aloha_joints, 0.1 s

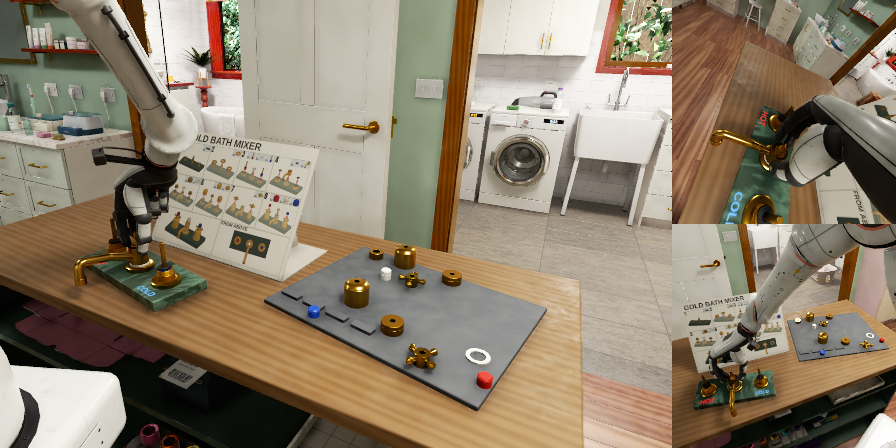R joints 2 27 110 48 41 -104, 626 106 85, -7 6 -100, 70 71 -1, 38, tips 22 35 177, 35 95 178, 9 95 177, -14 60 80, -31 59 73. Torso joints 547. Base. Camera -191 -369 464, 93 6 -36, 8 -100 2
[0.040, 0.467, 1.917, 0.846, 0.714, -1.810, 0.28, 0.022, 0.035, 0.177, 0.035, 0.095, 0.178, 0.009, 0.095, 0.177, -0.014, 0.060, 0.080, -0.031, 0.059, 0.073, 0.547, 0.000, 0.000, 0.000]

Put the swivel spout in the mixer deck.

[0.040, 0.424, 1.909, 0.776, 0.746, -1.745, 0.36, 0.022, 0.031, 0.177, 0.034, 0.101, 0.178, 0.009, 0.102, 0.177, -0.014, 0.058, 0.088, -0.031, 0.056, 0.079, 0.547, 0.000, 0.000, 0.000]
